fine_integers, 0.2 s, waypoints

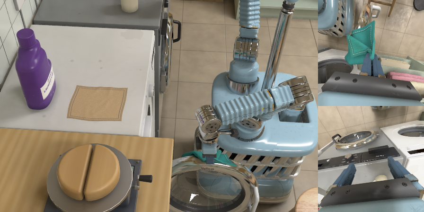R 388 -282 943, 26 0 -97, 0 100 0, 94. L 239 489 726, -11 -1 -99, 0 100 -1, 8. Camera 354 1436 2011, 5 -68 -73, -100 -8 0
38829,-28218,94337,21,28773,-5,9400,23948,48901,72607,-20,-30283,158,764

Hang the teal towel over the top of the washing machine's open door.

38832,-28236,94314,21,28781,-3,9400,24001,50932,69453,1,-30322,19,435
